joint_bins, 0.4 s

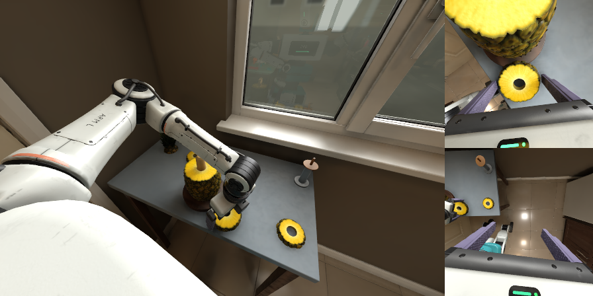R joints -21 140 47 88 -44 102 -147, 402 -282 413, 0 0 -100, 0 -100 0, 128. L joints 94 34 -115 122 78 -81 163, 358 171 21, 6 19 -98, 96 -28 0, 124. Torso joints 395. Base. Head 33 40. Camera 142 46 524, 65 41 -64, 54 -84 0

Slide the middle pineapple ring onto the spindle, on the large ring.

128 128 128 128 128 128 128 255 128 128 128 128 128 128 128 239 128 128 128 128 128 128
